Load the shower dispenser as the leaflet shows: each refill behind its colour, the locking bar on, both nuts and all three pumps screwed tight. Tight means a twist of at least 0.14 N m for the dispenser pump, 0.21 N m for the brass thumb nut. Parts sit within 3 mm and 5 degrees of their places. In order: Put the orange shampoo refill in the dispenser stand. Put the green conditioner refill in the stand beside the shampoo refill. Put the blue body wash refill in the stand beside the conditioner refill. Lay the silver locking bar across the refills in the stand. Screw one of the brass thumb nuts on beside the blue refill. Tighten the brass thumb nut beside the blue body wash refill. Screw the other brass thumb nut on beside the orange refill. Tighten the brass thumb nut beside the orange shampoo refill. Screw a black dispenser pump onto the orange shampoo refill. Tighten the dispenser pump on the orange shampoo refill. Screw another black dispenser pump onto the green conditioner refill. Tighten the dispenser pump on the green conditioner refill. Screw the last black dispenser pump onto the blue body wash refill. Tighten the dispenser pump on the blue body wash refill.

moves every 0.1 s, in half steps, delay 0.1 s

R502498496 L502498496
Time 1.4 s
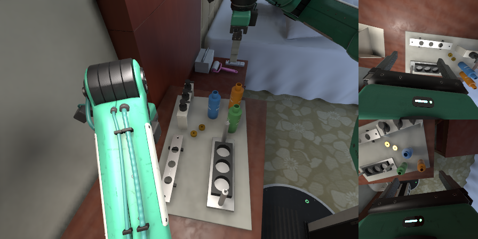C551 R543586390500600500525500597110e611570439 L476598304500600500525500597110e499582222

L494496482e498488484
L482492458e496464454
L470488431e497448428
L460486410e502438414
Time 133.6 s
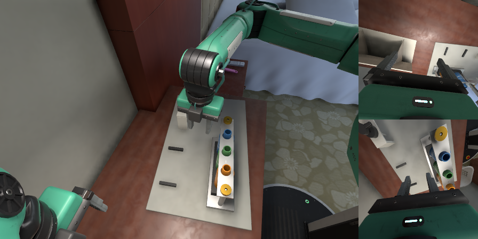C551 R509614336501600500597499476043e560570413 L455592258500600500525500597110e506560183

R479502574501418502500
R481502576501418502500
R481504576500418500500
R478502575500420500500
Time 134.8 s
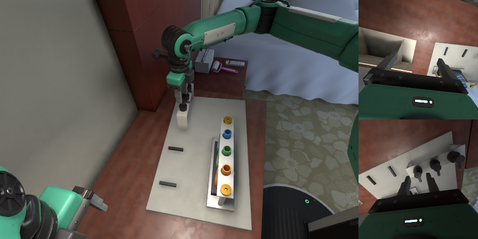C551 R497621374500600501538499592043e575573424 L455592258500600500525500597110e506560183

R502502499500500500500
hold
hold
hold
R503514498
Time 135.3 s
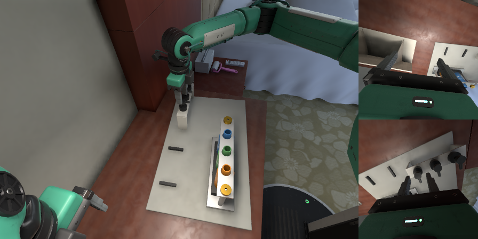C551 R497622374500600501538499592043e575573424 L455592258500600500525500597110e506560183

R503530498498498501500
R503542498
R502544499
R502538499
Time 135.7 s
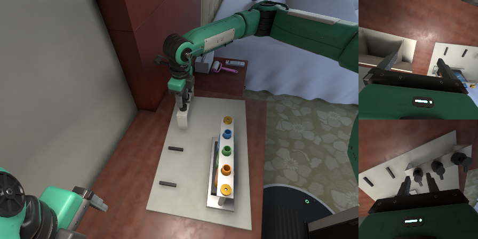C551 R497629374500600500537500593043e575577424 L455592258500600500525500597110e506560183

R502526499
R503516500
R503508500
hold
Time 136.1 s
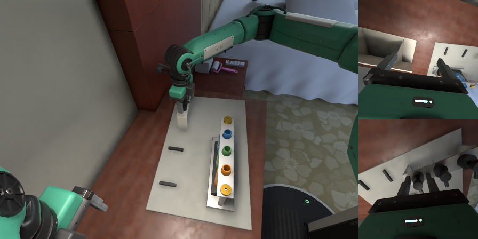C551 R497635374500600500537500593043e575579424 L455592258500600500525500597110e506560183

hold
R502498499501500502460
R502498499501500502460
R502498499500500500465
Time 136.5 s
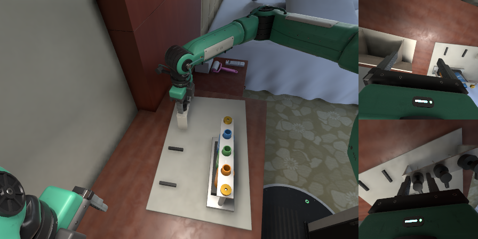C551 R497635374499600500537500593031e576579425 L455592258500600500525500597110e506560183

hold
hold
hold
R502478499e493486497
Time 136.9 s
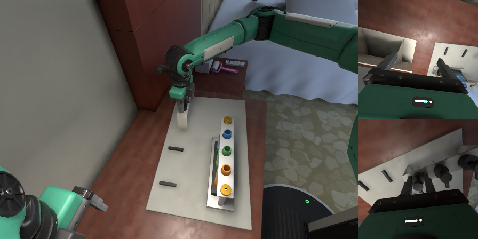C551 R497635374500600500537500593031e575579424 L455592258500600500525500597110e506560183

R503458500
R504444499
R504438499
R502436499
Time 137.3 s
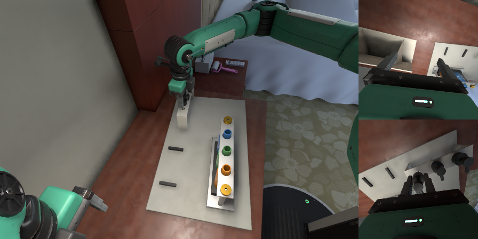C551 R497624374499600500537500593031e575574425 L455592258500600500525500597110e506560183

R502436499
R502436499
R504440495
R511456477500492500500
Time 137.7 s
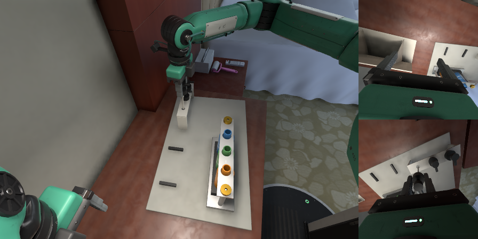C551 R497611373499600500537500593031e574569424 L455592258500600500525500597110e506560183

R520474453500482500500
R532476425500472500500
R540472402500466500500
R546468393500462500500e459484468
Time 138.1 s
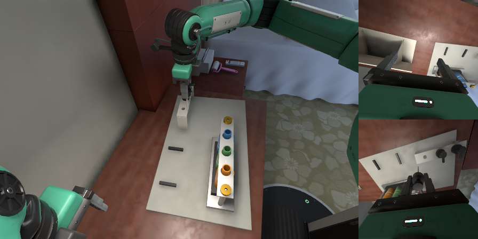C551 R503605358499600500519500598031e570566421 L455592258500600500525500597110e506560183

R546468393499460498500e456482463
R544470394499460498500e451482456
R543470392499462498500e450478452
R545468391500462500500e455458451
